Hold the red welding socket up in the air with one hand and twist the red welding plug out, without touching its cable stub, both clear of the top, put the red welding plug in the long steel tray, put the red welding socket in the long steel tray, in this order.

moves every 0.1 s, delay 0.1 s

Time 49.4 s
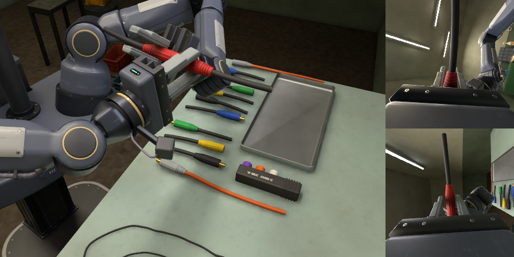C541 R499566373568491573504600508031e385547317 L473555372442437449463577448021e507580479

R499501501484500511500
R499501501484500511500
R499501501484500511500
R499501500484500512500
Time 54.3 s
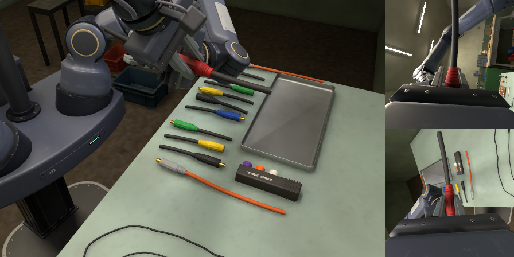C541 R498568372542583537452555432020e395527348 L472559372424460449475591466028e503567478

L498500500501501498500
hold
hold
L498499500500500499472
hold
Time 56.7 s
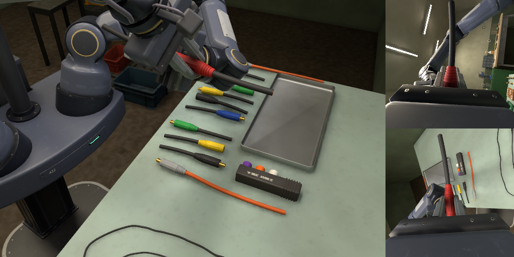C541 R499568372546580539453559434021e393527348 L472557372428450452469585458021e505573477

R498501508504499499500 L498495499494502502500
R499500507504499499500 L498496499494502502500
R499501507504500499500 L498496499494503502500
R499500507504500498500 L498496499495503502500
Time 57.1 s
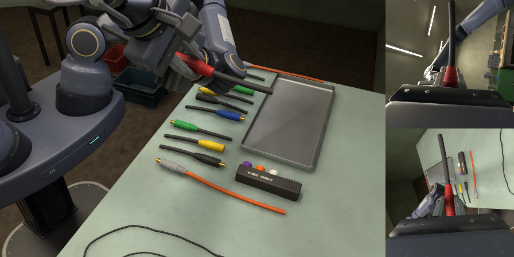C541 R499568372546579541454561435021e393527347 L473557372429445455467582453021e507576476

L498496499495502502500
R498500508503499498500 L498496499495502502500
L498497499495502502500
R499500507503499499500 L498497499496502502500
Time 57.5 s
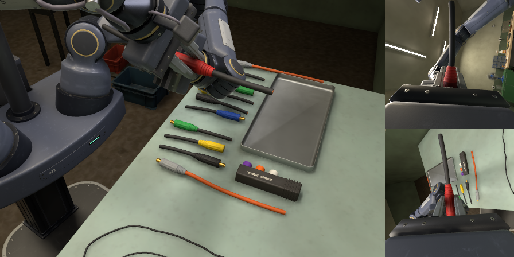C541 R499568372548577542455563436021e392527346 L473556373431441457464579449021e507579475

R499500507
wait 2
R498500505 L498499500
R498500503502500500500 L498500501499503499500
R498499501 L498501502
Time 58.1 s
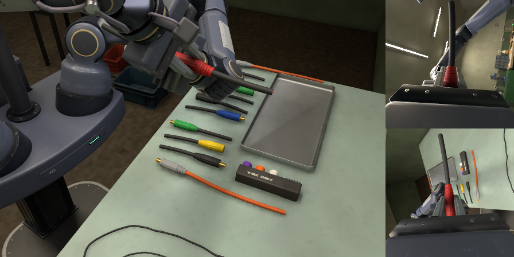C541 R499568372548576543455564437021e392527346 L473555373432440458464578449021e508579475

R498499500501499500510 L498501502500502499500
R498499500500499501505
hold
L499500501
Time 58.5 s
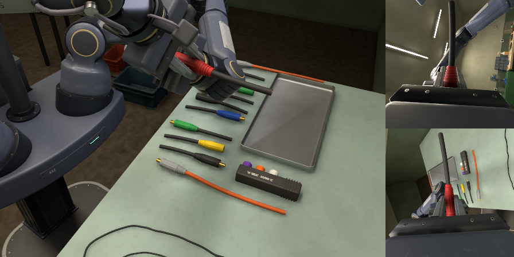C541 R499568372548576544455564437030e392527346 L473556373431441460463578449021e508579474

R498499500 L499499501500500499500
hold
L498499500
R499500500497500502500
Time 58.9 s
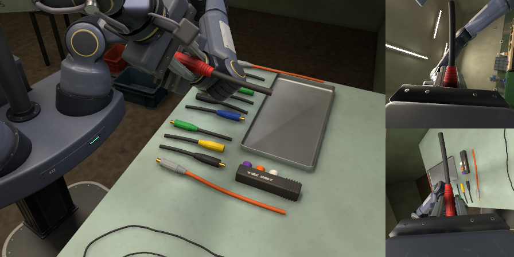C541 R498568372547576544455564437026e392527346 L473556374430441460463578449021e508579475

R498500500493500504500
R498500500490500507500
R498500499487500509500
R498500499486500510500
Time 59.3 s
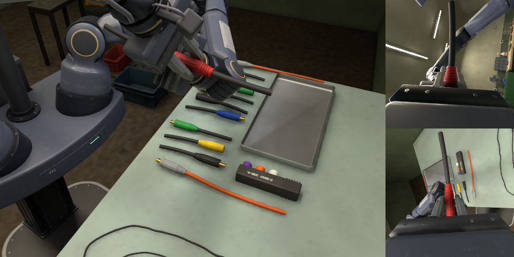C541 R498568372541584535451553431026e397527350 L473556374430441460463578449021e508579475

R498500499486500510500
R498500499486500510500
R498500499485500510500
R498500499485500510500
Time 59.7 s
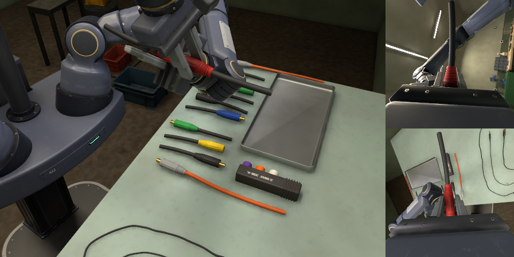C541 R498568371528595517445530422026e406528357 L473556374430441460463578449021e508579475

R498500499486500510500
R498500499486500510500
R498500499487500510500
R498499499489500508500
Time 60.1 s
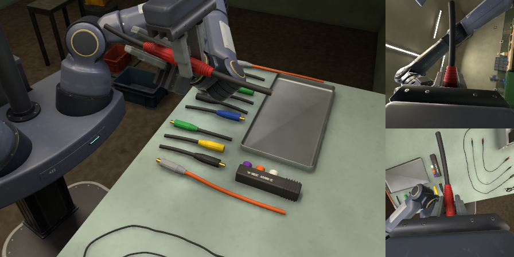C541 R498568371514599496442505418026e416531366 L473556374430441460463578449021e508579475

R498499499491500506500
R497499500495500503500
hold
R498500499
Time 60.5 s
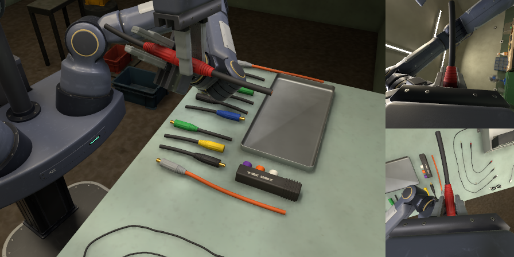C541 R497568371506599486442492419026e419533370 L473556374430441460463578449021e508579475

hold
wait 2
R498499500500500500497
hold
hold
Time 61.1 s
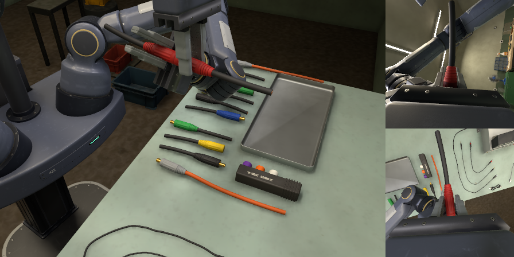C541 R497568371506599486442492419026e419533370 L473556374430441460463578449021e508579475

hold
R498499500500500500497
hold
hold
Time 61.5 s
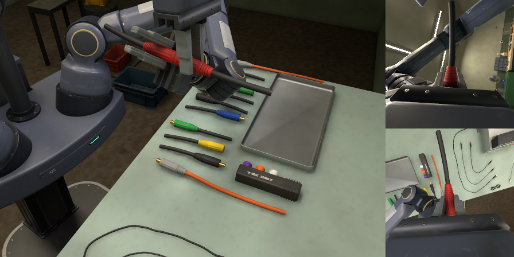C541 R497568371506599486443492419021e419533370 L473556374430441460463578449021e508579474

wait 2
R497500500
R496500501
R495499502
R495499502
R495499502
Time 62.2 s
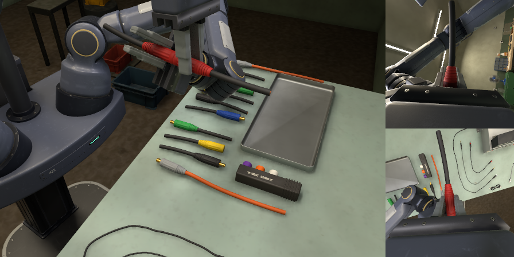C541 R497568371507599485443492419022e418533369 L472556374430441460463578450021e508579475

hold
R496499502
hold
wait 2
R497499501498500502500
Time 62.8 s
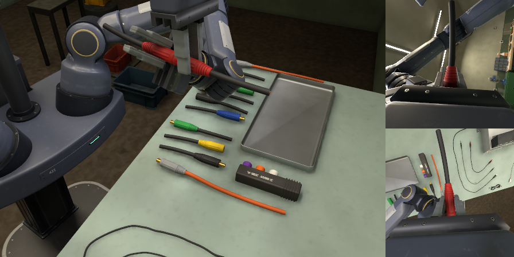C541 R497568371507599485443492419022e418532369 L472556374430441460463578450021e508579475

R496499501496500504500
R496499501495500504500
R497499501495500504500
R497499501
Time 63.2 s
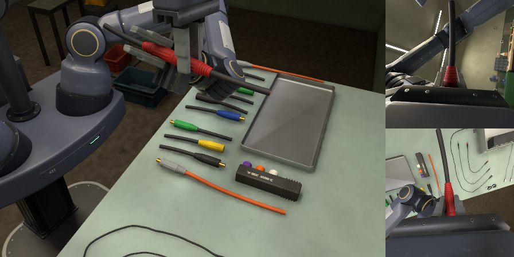C541 R496568371503598480443485419022e421534373 L472556374430441460463578450021e508579475

hold
hold
R497500500500501500490
R497500501500501500490
R497499501500500501490
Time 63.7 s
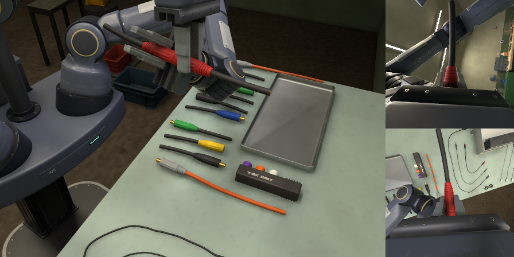C541 R496568371502597478443482420022e421534373 L472556374430441460463578450021e508579475

hold
hold
hold
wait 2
R497500501500500500510
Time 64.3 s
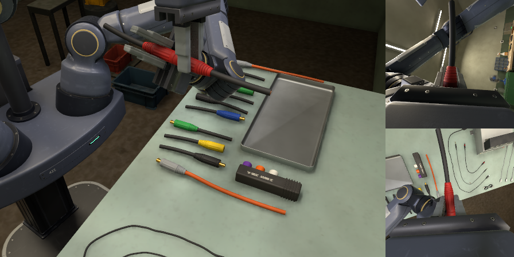C541 R496568371501597477444482419021e421534373 L473556374430441460463578449021e508579475

R497500501500500500505
hold
hold
hold
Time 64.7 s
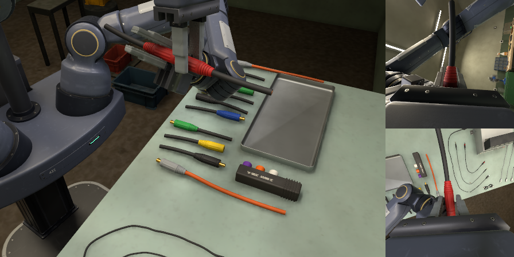C541 R496568372501597477444482419026e421534373 L473556374430441460463578449021e508579475

R498499499
R499499499
R500499498
R501500497
R501500497
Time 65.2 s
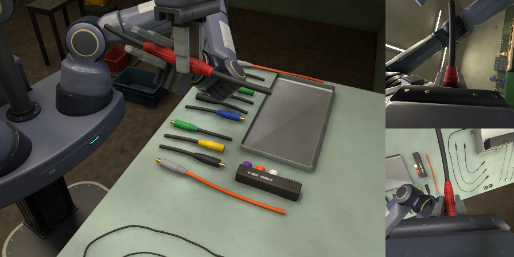C541 R497568371501597477444482419026e422535373 L473556374430441460463578449021e508579475

R501499498
hold
hold
hold
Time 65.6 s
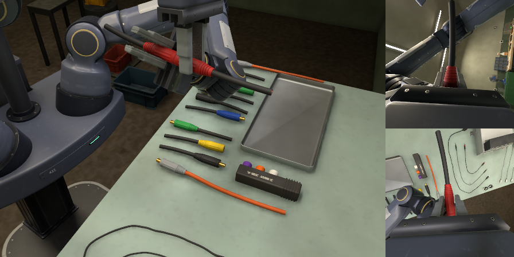C541 R497568371501597477444482419026e423535374 L473556374430441460463578449021e508579475

R498500500500500500474
hold
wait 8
R497499499
hold
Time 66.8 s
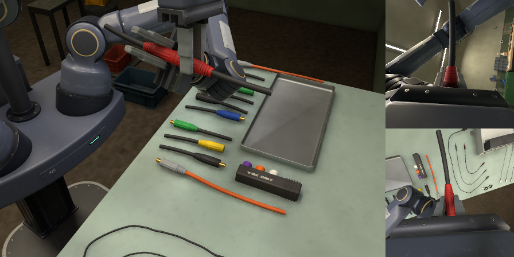C541 R497568371501597477444482419021e423535373 L473556374430441460463578449021e508579474

hold
R498499499
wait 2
R498500500501500500500 L499499500
R498500501 L499498499499499500500
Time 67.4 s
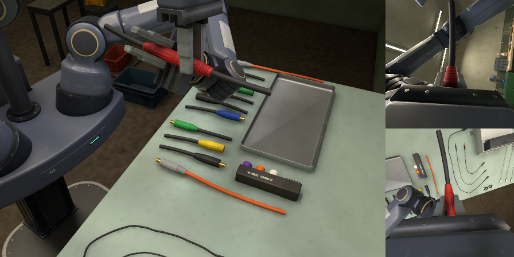C541 R497568371501597478444482419021e423535373 L473556374430441460463578450021e508579474

R498501502502500499500 L500497498
R498501503502501498500 L500497498498499501500
R497502504503501498500 L500496498497500501500
R498502505504500497500 L500495498496500501500
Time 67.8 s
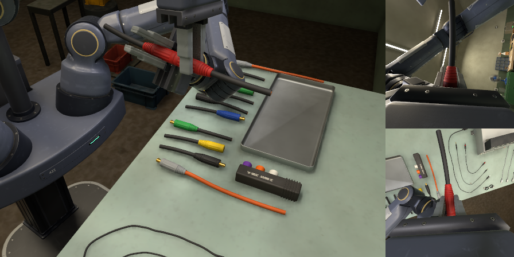C541 R497569370502598479443484419021e422535373 L473556373431439460462577448021e508580474

R498501505504500497500 L500495498496500502500
R498501505504500498500 L500495499496501501500
R498501505504501497500 L500496499496501501500
R498501505504501497500 L500495499495501501500
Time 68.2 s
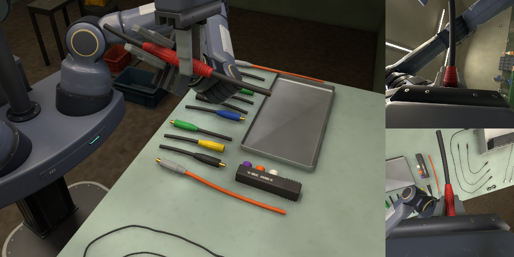C541 R497569370504598482443488419021e420534371 L473555374433436461460574446021e508582474

R498501505505500497500 L500495499495501501500
R499501506505500497500 L500495499495500501500
R498501506505500497500 L500496499495500501500
R498501506505500498500 L499496500495501502500
